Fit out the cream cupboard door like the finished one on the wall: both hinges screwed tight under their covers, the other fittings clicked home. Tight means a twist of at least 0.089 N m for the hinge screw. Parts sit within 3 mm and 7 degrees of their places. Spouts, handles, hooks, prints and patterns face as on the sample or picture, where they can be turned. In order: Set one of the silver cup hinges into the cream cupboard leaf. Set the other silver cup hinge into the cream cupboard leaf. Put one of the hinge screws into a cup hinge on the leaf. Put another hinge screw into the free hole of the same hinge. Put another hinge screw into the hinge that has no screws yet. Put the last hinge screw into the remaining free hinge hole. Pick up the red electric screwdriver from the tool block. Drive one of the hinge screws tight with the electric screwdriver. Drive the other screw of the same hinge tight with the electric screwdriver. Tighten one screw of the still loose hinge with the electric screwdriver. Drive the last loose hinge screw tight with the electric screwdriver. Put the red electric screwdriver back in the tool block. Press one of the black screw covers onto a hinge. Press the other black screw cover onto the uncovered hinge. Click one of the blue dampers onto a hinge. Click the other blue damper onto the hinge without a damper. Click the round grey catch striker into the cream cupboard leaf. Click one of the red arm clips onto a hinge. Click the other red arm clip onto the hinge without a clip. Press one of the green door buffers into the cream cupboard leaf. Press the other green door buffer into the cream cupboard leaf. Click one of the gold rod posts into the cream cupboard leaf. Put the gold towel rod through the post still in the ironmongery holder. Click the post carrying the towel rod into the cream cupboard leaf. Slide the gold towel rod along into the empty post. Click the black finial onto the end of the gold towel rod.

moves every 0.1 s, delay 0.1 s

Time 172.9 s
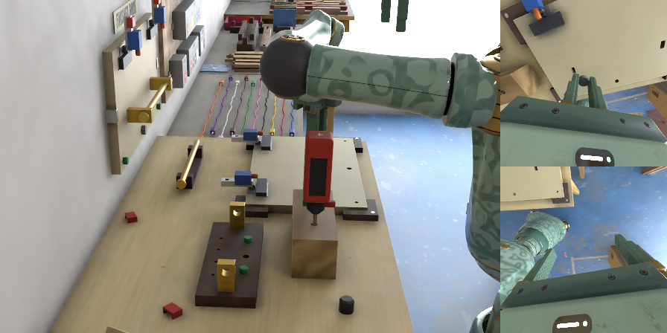C522 R582580662500600500489500599110e648554674 L534622579501600498556501583019e515565510

L541519535
L533519527
L523516519
L512511510
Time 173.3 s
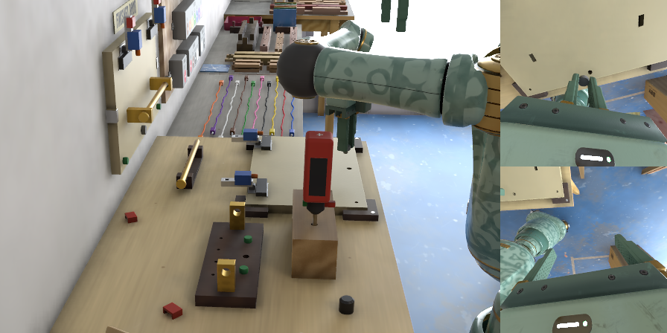C522 R582580662500600500489500599110e648554674 L552631596501600499556501583019e522571528

L504505503
hold
L500500499
hold
hold
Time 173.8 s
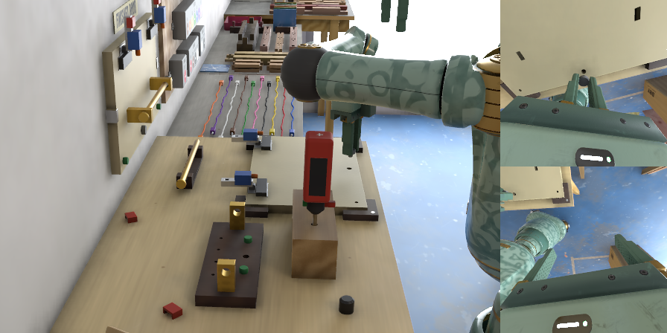C522 R582580662500600500489500599110e648554674 L554633598501600499556500583019e524573531

hold
L500503500
L500506500
L500512500
L499516500
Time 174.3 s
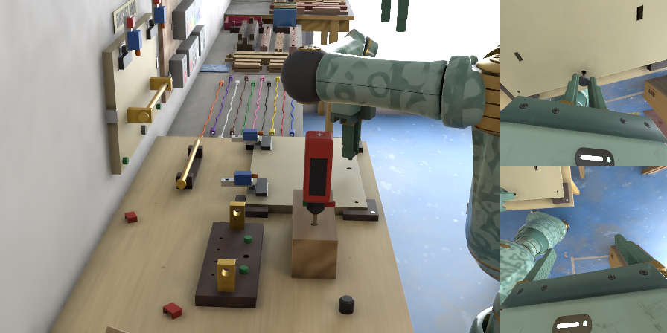C522 R582580662500600500489500599110e648554674 L554635598501600499556500583019e524574531

L499515500
L500512499
L501510499
L500509500
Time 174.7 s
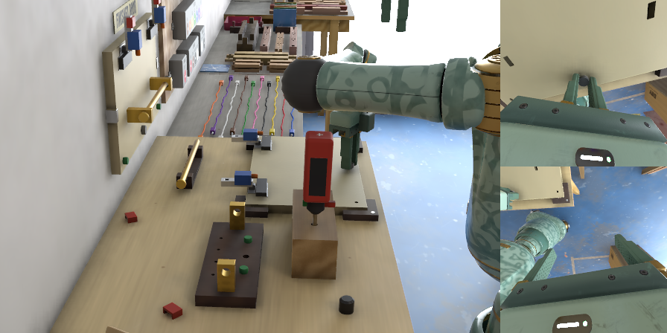C522 R582580662500600500489500599110e648554674 L554641598501600499556500583019e524578531

L500509500
hold
L500508499
L500508499
hold
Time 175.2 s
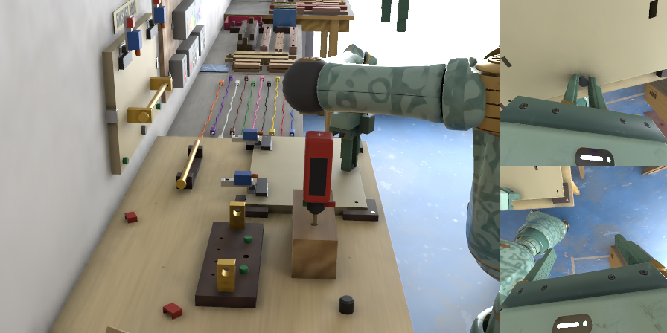C522 R582580662500600500489500599110e648554674 L554642598501600499556500583019e525579532

hold
L500506499
L500504499
L500502499
L500501499500500500514
L500500499
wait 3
